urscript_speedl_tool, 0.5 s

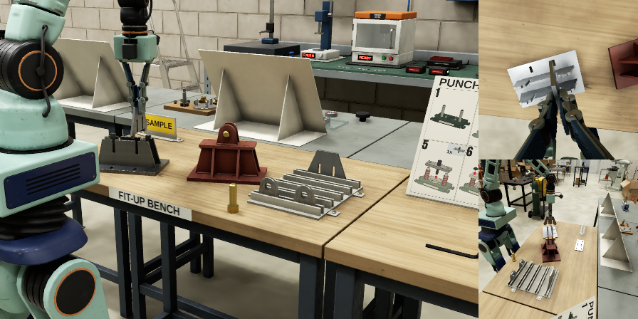R -262 302 1455, 0 100 0, 98 0 -20, 5. Base. Camera 470, 0 29 96, 100 -1 0

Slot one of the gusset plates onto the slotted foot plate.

speedl(in_tool([-0.002, -0.002, 0.046, -0.02, -0.01, -0.02]), a=5)
rq_move(255)
set_base([0.000, 0.000, 0.000])
